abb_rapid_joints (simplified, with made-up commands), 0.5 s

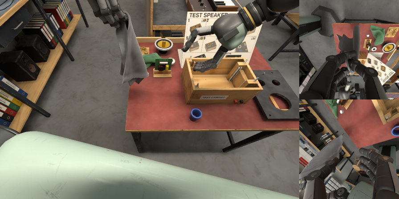R joints 130 42 -118 109 -36 45 -71, 492 -43 1115, -12 63 -76, -37 -74 -56, 52, tips 0 -35 145, 23 34 147, 0 34 147, -23 34 146. L joints 152 41 -119 105 -78 52 -16, 463 189 1219, 4 -24 -97, 98 17 0, 0, tips 0 4 144, 23 8 142, 0 -12 149, -23 7 142. Torso joints 691. Base. Camera 122 16 1403, 52 12 -85, 23 -97 0
T_ROB_R: MoveAbsJ [129.5,42.3,-118.3,108.9,-35.7,44.5,-71.4], v10, fine, tool0;
T_ROB_R: g_MoveTo 52.0;
T_ROB_R: Set_thumb [0.0,-35.4,145.2];
T_ROB_R: Set_index [23.0,33.9,146.5];
T_ROB_R: Set_middle [0.0,34.3,146.9];
T_ROB_R: Set_ring [-23.0,34.1,146.5];
T_ROB_L: MoveAbsJ [152.2,41.1,-118.8,105.2,-78.3,51.9,-16.3], v10, fine, tool0;
T_ROB_L: g_MoveTo 0.0;
T_ROB_L: Set_thumb [0.0,3.9,143.8];
T_ROB_L: Set_index [23.0,8.5,142.0];
T_ROB_L: Set_middle [0.0,-11.9,149.0];
T_ROB_L: Set_ring [-23.0,7.1,141.8];
Set_torso [690.9];
Set_base [0.0,0.0,0.0];

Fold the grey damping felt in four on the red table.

T_ROB_R: g_MoveTo 52.5;
T_ROB_R: Set_thumb [0.0,-35.8,145.2];
T_ROB_R: Set_index [23.0,33.4,146.5];
T_ROB_R: Set_middle [0.0,34.7,147.0];
T_ROB_R: Set_ring [-23.0,33.7,146.4];
T_ROB_L: Set_thumb [0.0,-13.6,133.7];
T_ROB_L: Set_index [23.0,8.9,141.1];
T_ROB_L: Set_middle [0.0,7.4,141.1];
T_ROB_L: Set_ring [-23.0,7.7,141.3];
